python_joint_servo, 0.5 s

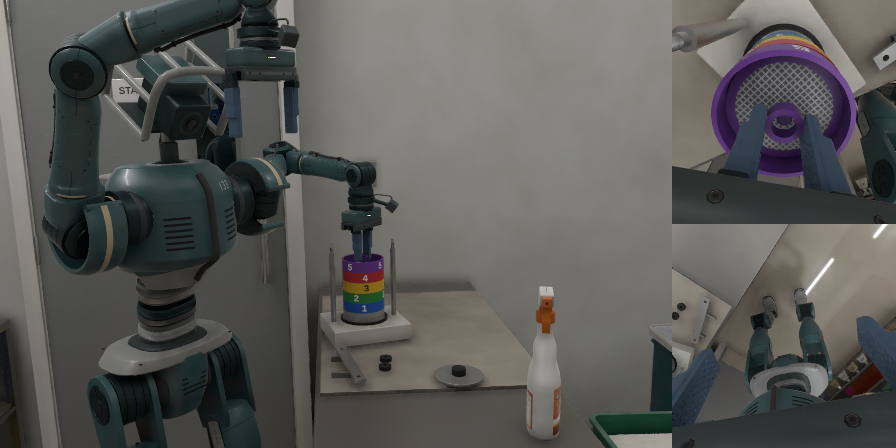R joints 156 8 -129 63 -24 106 -140, 408 -84 572, 0 0 -100, 0 -100 0, 110. L joints 73 131 -75 136 100 -84 7, 169 463 223, 0 0 -100, 1 -100 0, 27. Torso joints 489. Base. Camera 1156 -792 601, -64 75 -18, 76 64 -3
right.servo_j([2.727, 0.146, -2.253, 1.095, -0.426, 1.856, -2.444])
right.gripper.move(0.110)
left.servo_j([1.281, 2.287, -1.303, 2.377, 1.738, -1.470, 0.119])
left.gripper.move(0.027)
torso.move(0.489)
base.move(0.000, 0.000, 0.000)

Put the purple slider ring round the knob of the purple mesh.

left.servo_j([1.270, 2.280, -1.350, 2.382, 1.701, -1.426, 0.126])
left.gripper.move(0.041)
